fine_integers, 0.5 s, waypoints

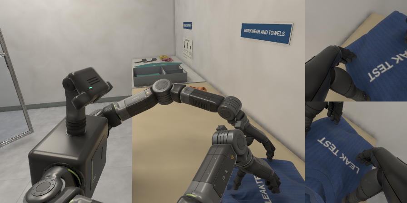R 650 -71 936, -1 7 -100, 99 11 0, 93, tips 15 -7 124, 21 101 125, 4 101 125, -13 102 122, -28 101 104. L 716 76 935, -1 -7 -100, -99 14 0, 94, tips 15 8 124, 21 -101 125, 3 -101 126, -12 -102 121, -28 -101 104. Base. Camera 388 -599 1458, -8 92 -37, 100 6 -6
65023,-7086,93638,-20593,-22984,-732,9302,1490,-725,12406,2089,10089,12500,369,10066,12483,-1296,10161,12160,-2809,10100,10416,71582,7624,93521,20251,-23314,637,9377,1458,771,12425,2102,-10131,12548,340,-10082,12573,-1224,-10159,12121,-2805,-10067,10434,0,0,0

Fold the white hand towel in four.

57181,-12229,102268,-20167,-24064,-26,9304,1462,-814,12406,2059,10091,12528,362,10072,12477,-1299,10152,12162,-2800,10119,10428,59698,18585,102292,18492,-25348,-44,9386,1522,802,12416,2092,-10063,12561,345,-10102,12572,-1219,-10164,12116,-2804,-10003,10460,-32,111,1
